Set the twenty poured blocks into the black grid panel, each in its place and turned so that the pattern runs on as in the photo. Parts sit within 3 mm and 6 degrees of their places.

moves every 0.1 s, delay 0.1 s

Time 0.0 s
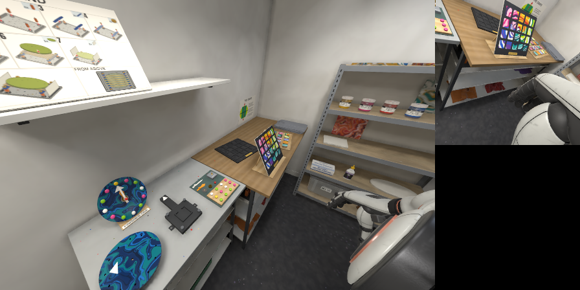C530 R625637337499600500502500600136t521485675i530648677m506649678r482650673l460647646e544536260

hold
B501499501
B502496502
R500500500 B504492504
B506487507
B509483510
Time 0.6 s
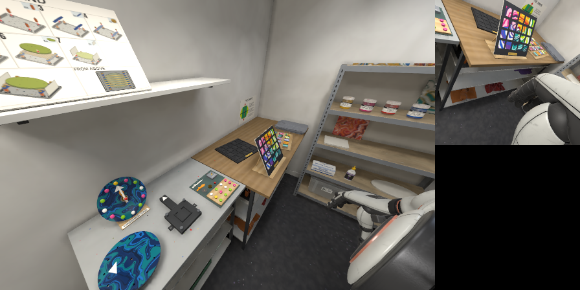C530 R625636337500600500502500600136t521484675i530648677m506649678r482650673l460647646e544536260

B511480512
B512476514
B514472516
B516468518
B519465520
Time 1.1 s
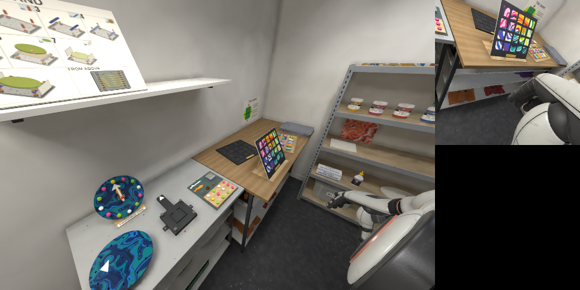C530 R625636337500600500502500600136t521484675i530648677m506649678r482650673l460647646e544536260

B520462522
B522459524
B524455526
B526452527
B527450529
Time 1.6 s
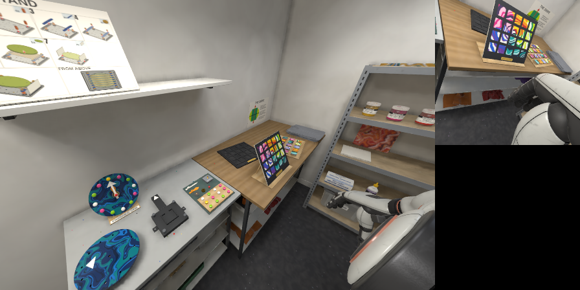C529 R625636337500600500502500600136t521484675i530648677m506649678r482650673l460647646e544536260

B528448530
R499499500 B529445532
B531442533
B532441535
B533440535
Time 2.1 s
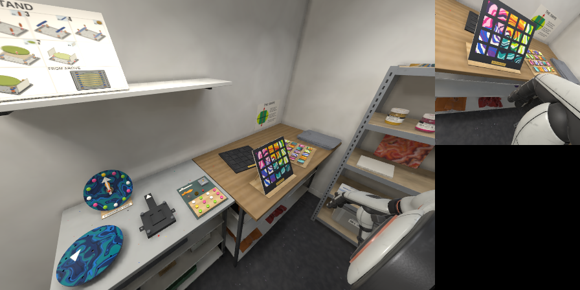C529 R625636337500600500502500600136t521484675i530648677m506649678r482650673l460647646e541536259

B533438536
B534437537
B535436538
B535436537
B536434538
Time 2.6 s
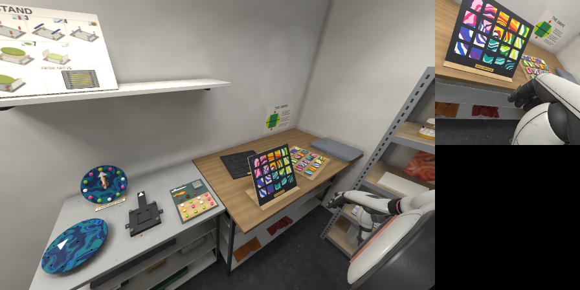C530 R625636337499600500502500600136t521484675i530648677m506649678r482650673l460647646e544536260

B536434538
B536434539
B536434538
B536435538
B536435538
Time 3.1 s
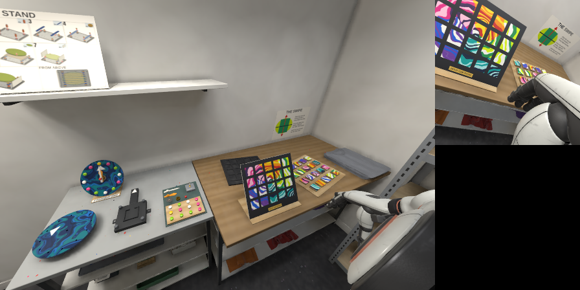C529 R625636337499600500502500600136t521484675i530648677m506649678r482650673l460647646e541536259

B534438536
B533439535
B532440535
B532441535
B531443533
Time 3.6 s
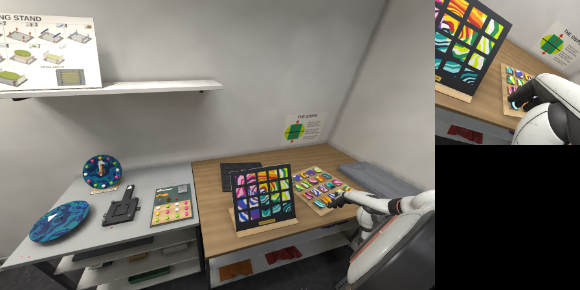C530 R625637337499600499502501600136t521484675i530648677m506649678r482650673l460647646e544536260

B530444532
B528447530
B527450530
B525453528
B524456526
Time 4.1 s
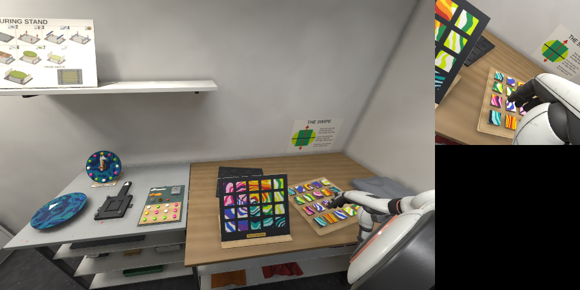C530 R625637337499600499502501600136t521484675i530648677m506649678r482650673l460647646e544536260

B522458524
B520462522
B518465520
B516468518
B514472516
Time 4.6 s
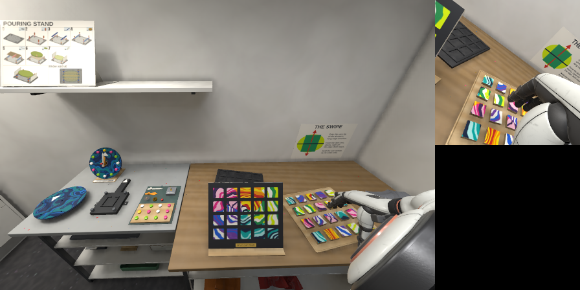C530 R625637337499600499502501600136t521484675i530648677m506649678r482650673l460647646e544536260

B513476514
B511480511
B508484509
B506488507
B504492505
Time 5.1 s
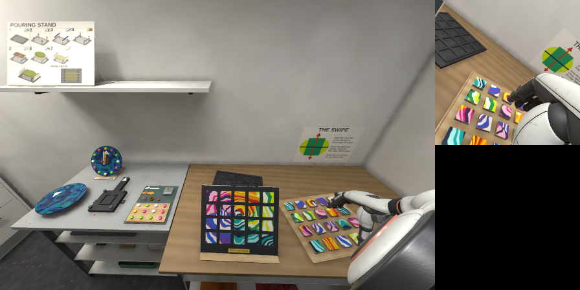C530 R625637337499600499502501600136t521484675i530648677m506649678r482650673l460647646e543536260

hold
hold
hold
hold
hold
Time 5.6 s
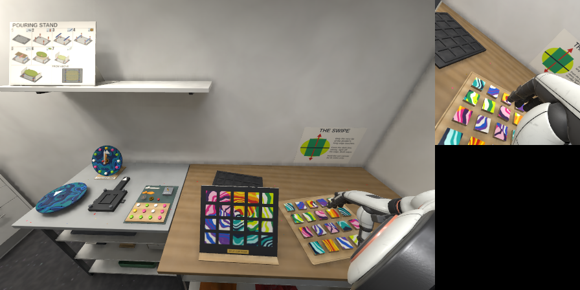C530 R625637337499600499502501600136t521484675i530648677m506649678r482650673l460647646e544536260

hold
Ri498500500m500488500r500497501
Ri496500500m500457491r500465500l501486506
Ri493500499m501426462r501423476l505444506
Ri494500499m503434441r503421439l510415475
Rm507465444r504454427l508433440
Rm502492472r502488453l504472440
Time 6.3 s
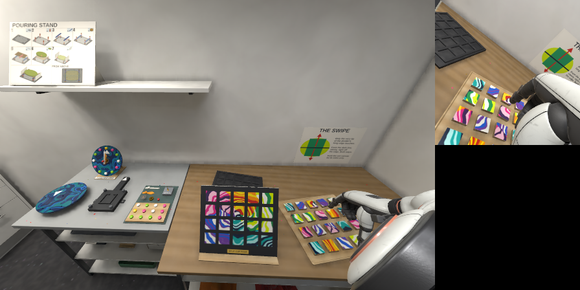C530 R625637337499600499502501600104t521484675i523648676m507572638r484569642l465582647e544536260

Rm500498488l501497470
Rl501500493
Rr500500498l501500497
hold
hold
Rl500501498
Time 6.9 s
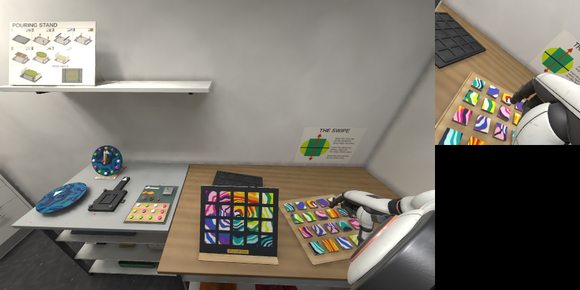C530 R625637337499600500502501600099t521484675i522648676m509562606r486557594l470554587e544536260

hold
R500495500e500495500
R500486500e500487500
R499479500e499481500
R499474500e498479499
R499475500e499479499
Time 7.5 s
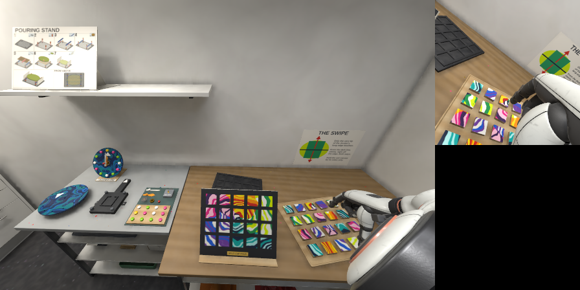C530 R625636337499600500502500600099t521484675i522648676m509562606r486557594l469555585e544537260

R500477500e500479500
R500480499e501479500
R500484499e502479501
R499492500e502486501
hold
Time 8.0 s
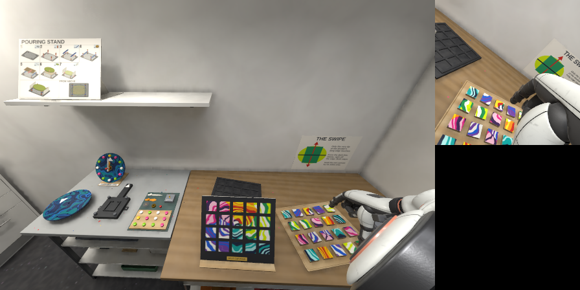C529 R625636337499600500502500600099t521484675i522648676m509562606r486557594l469555585e544536260

hold
hold
hold
hold
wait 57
R500502501t500501500i500495501
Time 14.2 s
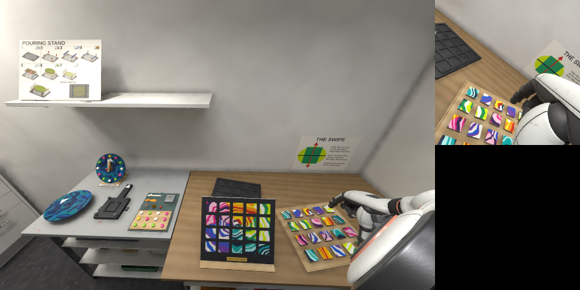C530 R625636337499600500502501600099t521484675i522648676m509562606r486557594l469555585e544536260

R501505503t500506501i500486502
R502509506500499500500t500511501i500482501
R502512509t500515501i500485501
R503515510500499501500t500513500i500487500
R504517511500499501500t500512500i500486500
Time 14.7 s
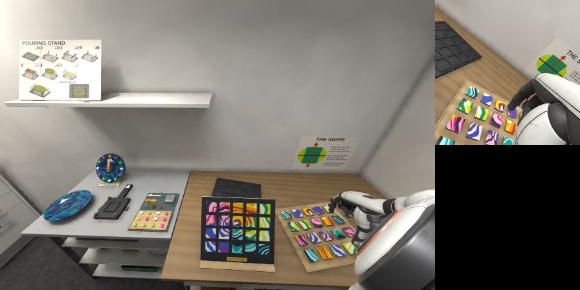C530 R626641340499600499501501600074t522499677i522627678m509562606r486557594l469555585e547537262

R504518512t500512500i500488499
R503517512501499500500t500512500i500487489
R503517512501498500500t500511500i501487481
R503517512t500509496i502490482
R503517511501499500500t500510490i501497491
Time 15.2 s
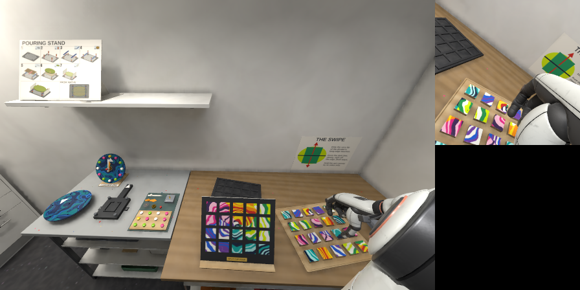C530 R628651347497600499498501600043t522518676i523603662m509562606r486557594l469555585e556538268

R503517511501498500500t501510482i500499497
R504517511t500507486
R504518512500499500500t500504491
R503517512t500502499i500499500l501500499
R503517512501499500500t500503502i501495499m500500497r500500498l501501497
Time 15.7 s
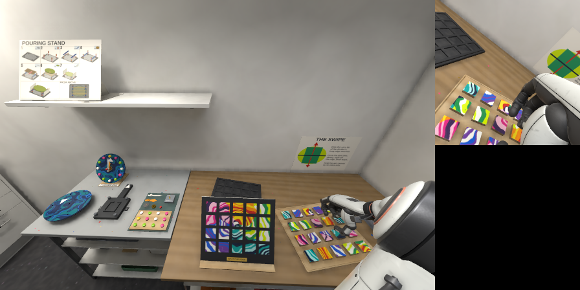C530 R630661353496600499496501600029t522531657i523600656m509562606r486557594l470555585e565541274

R502517511501498501500t501501498i500499500m500500499r500501500l500500499
R503517511t500503497i500498499m500500499r500500499l500500499
R504517511501499500500t501500496i500503500m500500501r500500501l500500501
R503517511
R503517512500499500500
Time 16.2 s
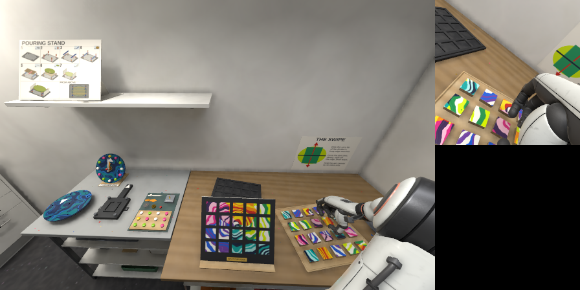C530 R632671360495600499493500600025t523534655i524599655m509562605r486557593l469556584e573546280

R503517512500499500500i500501501
R503517512501499500500
R503517511501499500500
R504517511501498500500
R503516511
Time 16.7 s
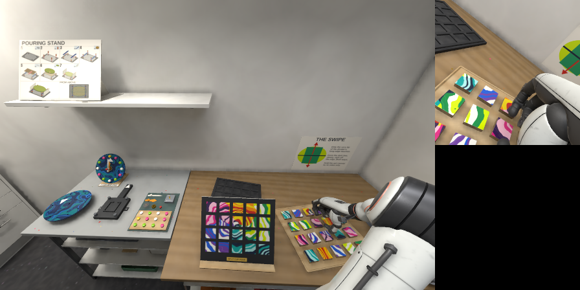C530 R634682367494600499490501599027t524533654i524601656m509562605r486557594l469556584e582553288

R502514510500499500500
R501512508500499500500
R501508505
R501504503
R500501501
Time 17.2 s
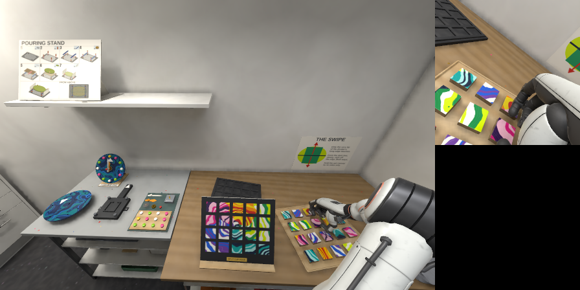C530 R635688371493600498489501599027t524533654i524601656m509562605r486557594l469556584e586557292

hold
hold
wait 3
R499498499
hold
hold
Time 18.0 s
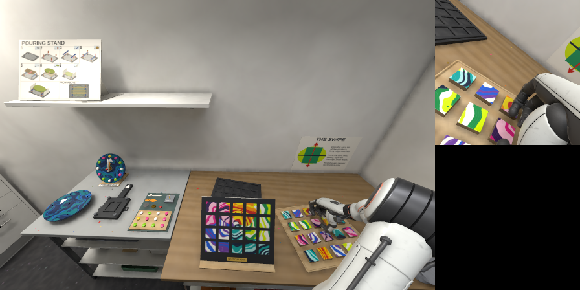C530 R635688371493600499489500599027t524533654i524601656m509562605r486557594l469556584e586557292

hold
R502505500501501500500
R505510501
R504511501500501500500
R501507500
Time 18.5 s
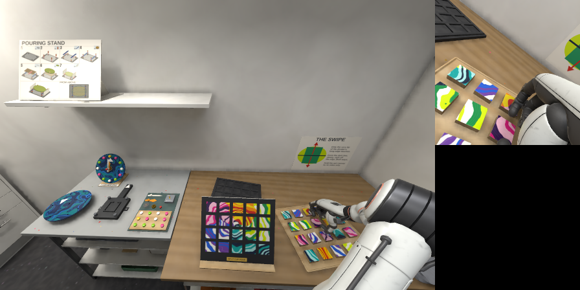C530 R637691372493600500490500599027t524533654i524601656m509562605r486557594l469556584e587558293

R498505499
R499504499
R499503500
R499501500t500505500i500497500
Rt500507500i500495500
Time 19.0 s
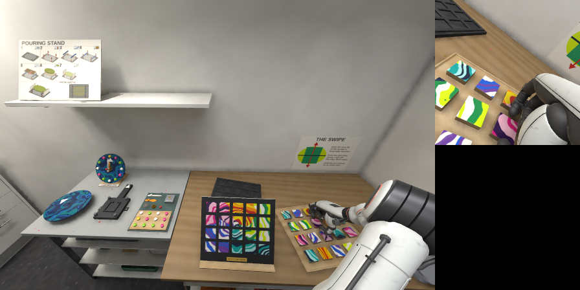C530 R637694372493600499490500600025t524534654i524600656m509562605r486557594l469556584e589560294

Ri500495500
Rt500498500i500499500
R499500499t500502499i500497499m500500499r500500499l501500499
Rt501506498i501494497m500500496r500500496l501501496
R499499499t501505499i501495498m500500495
R499495499t501506498i501494498m500500495r500500496l501501496
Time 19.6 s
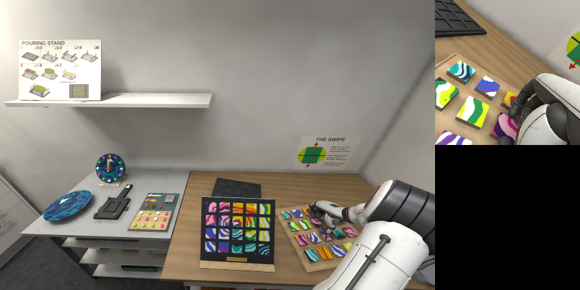C530 R637694372493600499490500600022t524536655i524597656m509562601r486557590l470557581e589560294

R499489500i501493498m500500495r500500496l500501497
R495483504500502500500t500507498m500500496r500501496l500501497
R490480510500503501500t500508497i501492497m500500496r500501496l500501497
R482479518500506501500t500509497i501491497m500500496r500501496l500501497
R476477525500508501500
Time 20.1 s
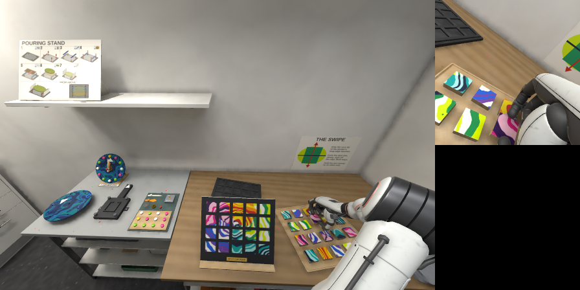C530 R634687375492600500494500600022t524536655i524597656m509562595r486558585l469558576e585557293

R470476531499510502500t501510497m500501497r500501497l500501497
R467476535500511502500
R465480537500511502500m500501497r499502498
R465485536500512502500
R464488537500512502500
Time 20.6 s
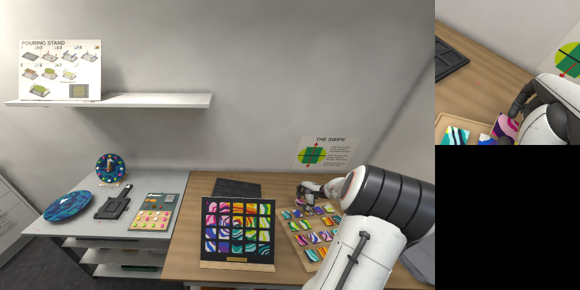C530 R617676393489599500514502599022t524537655i524597657m509563590r486560581l469559573e573551295

R465489535501512502500m500501499r500501499
R467490533501512502500
R468490531501512502500
R470492527501511502500
R472494522501510502500
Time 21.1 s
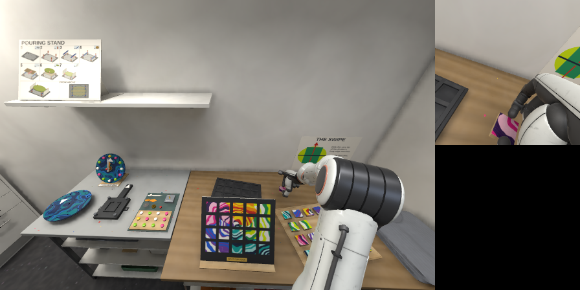C530 R597671413485599503538503593023t524537655i524597657m509564589r486561580l469559573e561550301

R474495519501510501500
R474495519501510501500
R475497517501510501500
R475499514501510502500
R475499513501510502500
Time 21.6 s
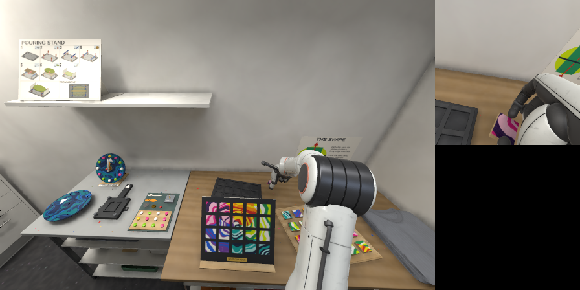C530 R584669423484598507554503584023t524537655i524597657m509564589r486561580l469559573e555551304

R474500512501511501500
R472501512501512501500
R471502512500513502500
R466503513500515502500
R462505512501517502500
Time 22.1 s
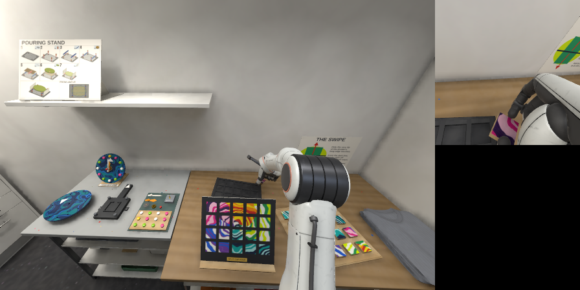C530 R568671430483598511572505569023t524537655i524597657m509564589r486561580l469559573e547553309

R456506512502519501500
R452509512502522501500
R449510512502523502500
R447512512501524502500
R449511512501523502500
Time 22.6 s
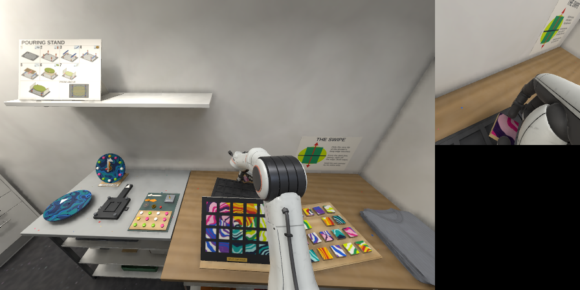C530 R545675437487597520592505538023t524537655i524597657m509564589r486561580l469559573e536558317

R449511513502522502500
R451509513502521502500
R454508513502520501500
R458507513502518501500
R464509512501516501500
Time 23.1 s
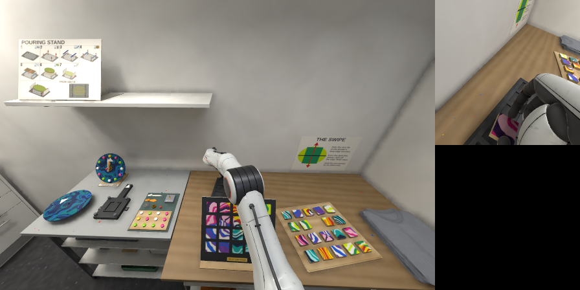C530 R519680445495596528600506498023t524537655i524597657m509564589r486561580l469559573e519577329

R470510511501513502500
R478510508501509502500
R486508505501506501500
R493504503501503500500
hold
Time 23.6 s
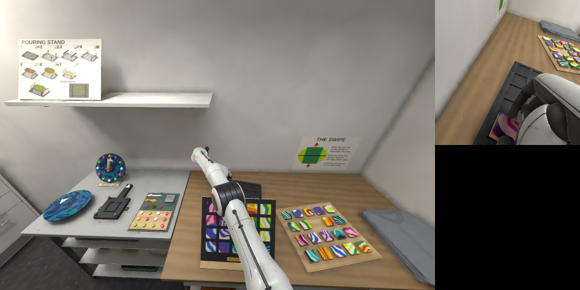C530 R506685450501595530597507478023t524537655i524597657m509564589r486561580l469559573e509604338

hold
R502499499500500501500
R501499499500500501500
R501499499
R504502499500499500500
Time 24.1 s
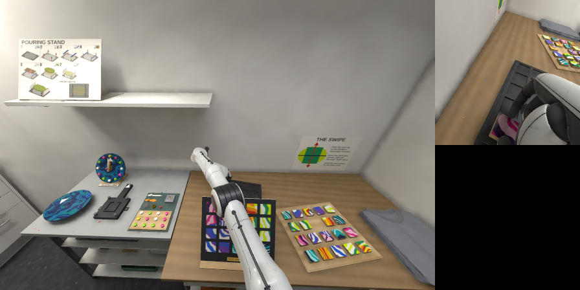C530 R506685450500595530597507478023t524537655i524597657m509564589r486561580l469559573e509604338

R507506499
R507507499499499500500
R503505499
R501505499
R501504499
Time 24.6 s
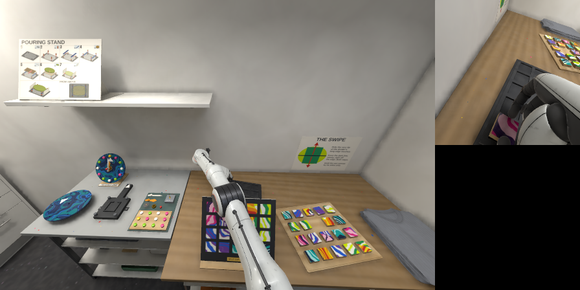C530 R507688450500596529598507479023t524537655i524597657m509564589r486561580l469559573e510604338

R501502499
R501501498
R502500497
R503499496
R503500496
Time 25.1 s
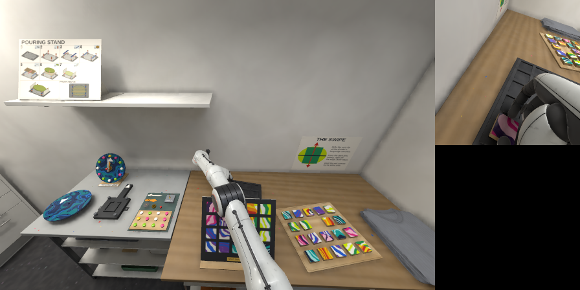C530 R508690449500596529598507479023t524537655i524597657m509564589r486561580l469559573e510603338

R502501498
R501502499
R501502499t500508497i502492497
R501501499t500503499i501497499
Rt500499500i500501500
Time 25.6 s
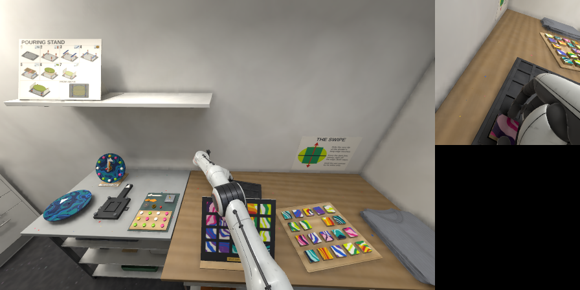C530 R508691449500596529598507479023t524536655i524597657m509564589r486561580l469559573e510603338

hold
Rt499498500i499502500
Rt499497500i499503500
Rm500499503r500499502l500499502
Rm500498509l501497504
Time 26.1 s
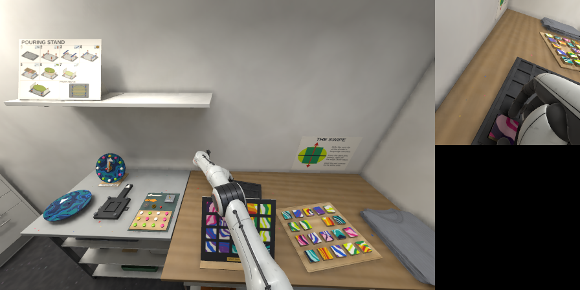C530 R508691449500596529598507479027t523534655i523600657m509564589r486561580l469559573e510603338

Rm500497511r500498508l502496505
R501495499m500499510r500498506l501498507
R501490499m500500507
R506484496500497500500r500500503l500501504
R512481492500494500500m500501502r500500503l501500503
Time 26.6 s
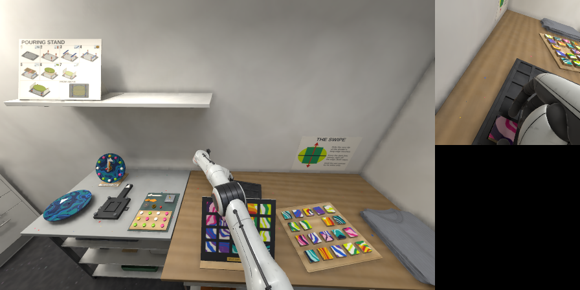C530 R508689449499596529598507480027t523533655i523600657m509561603r486558588l469556581e510602338

R518479488500490500500m500501501r500500503
R522482484499487499500r500500503l501500502
R527484482498485499500l500500501
R532485480498482499500r500499502
R537484477498478499500m500500501
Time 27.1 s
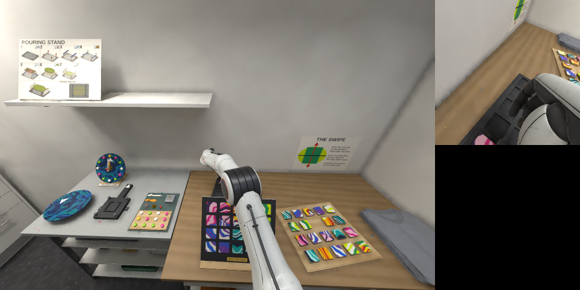C530 R519680442494596527600506503027t523533655i523600657m509562605r486558593l470555585e517578329

R542481475497476499500
R544479475497474499500
R545478476498473498500
R545478476499472498500
R542479477499474498500
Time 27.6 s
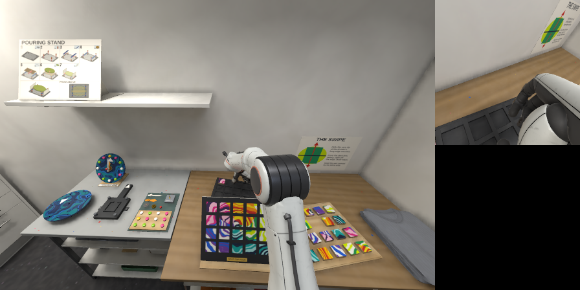C530 R544669427484597516584505555027t523533655i523600657m509562606r486557594l470555585e537551307

R537483479499478498500
R533486481499481498500
R528489482499484498500
R522491483499487498500
R520493484499488498500
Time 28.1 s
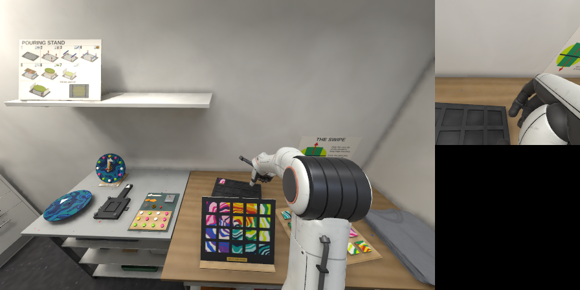C530 R559663418482598509562504579027t523533655i523600657m509562606r486557594l470555585e544545296

R521495483500488499500
R520496482500489499500
R519498481499490499500
R519498481499490499500
R519501478500490499500
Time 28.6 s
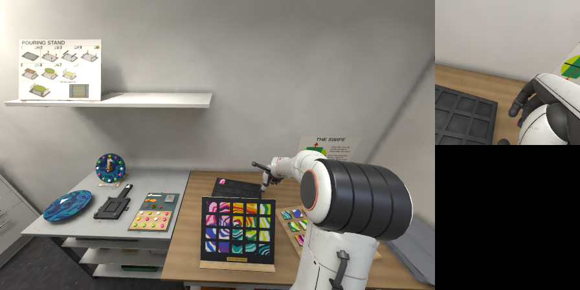C530 R570661409483598505544503590027t523533655i523600657m509562606r486557594l470555585e548542289

R519502476500490498500
R519503474500490498500
R519505473500490499500
R521508469500489499500
R521511465500489498500
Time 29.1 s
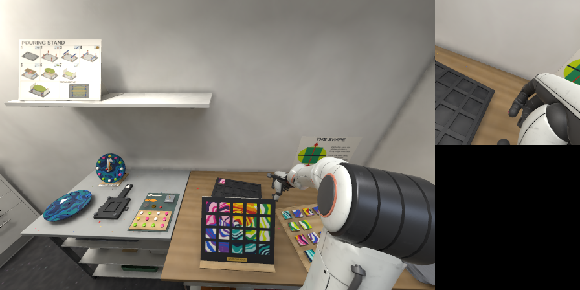C530 R581663393485599502524501597027t523533655i523600657m509562606r486557594l470555585e552540282

R523514460499489497500
R524517456499488497500
R525519455500488498500
R525522454500489498500
R524526454499489498500
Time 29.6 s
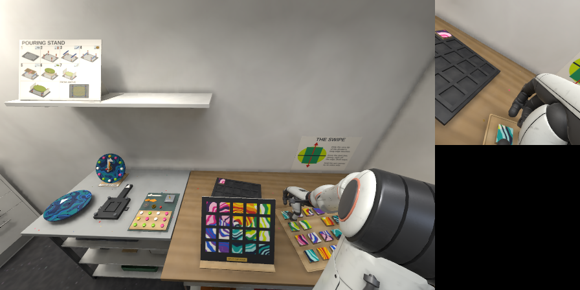C530 R593671373489599501505500600027t523533655i523600657m509562606r486557594l470555585e555540278

R523531455499489498500
R520531461500490498500
R517528467499491498500
R513522475499493498500
R508516484499496499500
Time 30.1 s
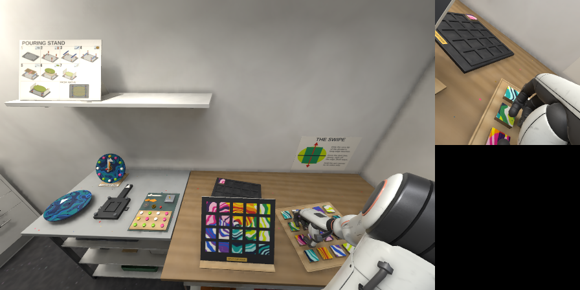C530 R605687351492600500486499599027t523533655i523600657m509562606r486557594l470555585e568544280

R503508492499498499500
R500502498
hold
hold
R499505500
